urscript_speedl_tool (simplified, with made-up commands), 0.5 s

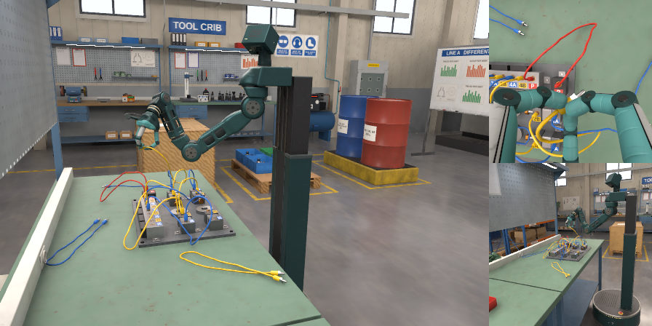R -432 334 1557, -24 94 -23, 13 27 95, 4, tips 0 -14 136, 3 2 128, -12 7 137. Base. Camera 1414, 1 24 97, 100 -2 0

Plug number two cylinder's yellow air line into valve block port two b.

speedl(in_tool([-0.107, -0.238, 0.046, 0.02, -0.52, -0.10]), a=5)
rq_move(255)
set_thumb([0.000, 0.000, 0.000])
set_index([0.000, 0.000, 0.000])
set_middle([0.000, 0.000, 0.000])
set_base([0.000, 0.000, 0.000])
